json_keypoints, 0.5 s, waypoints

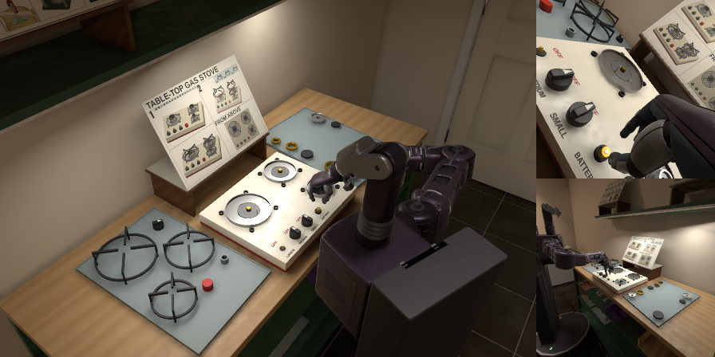R 452 -201 902, 1 0 -100, 76 65 1, 12, tips 12 22 104, 12 57 106, 6 36 63, -8 34 56, -18 33 50. Base. Camera -372 504 1873, 65 -41 -64, -53 -85 0
{"arm": {"points": [450.9, -200.2, 1022.3, 440.2, -210.8, 902.2, 464.1, -190.3, 902.4], "thumb": [12.4, 22.5, 104.2], "index": [12.5, 56.8, 105.7], "middle": [5.6, 36.4, 62.6], "ring": [-8.3, 33.5, 55.5], "little": [-17.9, 32.7, 50.1]}, "base": [0.0, 0.0, 0.000]}

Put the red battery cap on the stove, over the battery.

{"arm": {"points": [451.1, -199.9, 1022.9, 414.2, -233.0, 902.6, 490.4, -167.3, 903.2], "thumb": [12.2, -10.4, 103.1], "index": [19.1, 89.0, 104.2], "middle": [4.8, 83.8, 105.9], "ring": [-8.4, 33.3, 54.8], "little": [-17.7, 32.7, 50.2]}, "base": [0.1, 0.1, 0.000]}
